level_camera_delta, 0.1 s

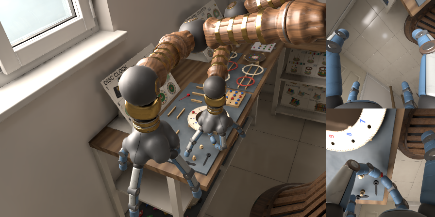R 121 834 852, 0 100 0, 33 0 -95, 9, tips 0 -14 163, 127 0 171, 0 14 164, -126 0 171. L -80 577 487, 0 100 0, 48 0 88, 195, tips 0 110 179, 110 0 179, 0 -110 179, -110 0 179. Camera 867, -7 59 80, 99 11 0

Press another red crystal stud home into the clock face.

R500500500500500500491t500503497i501500500m500495497r500500500 L500500500500500500500
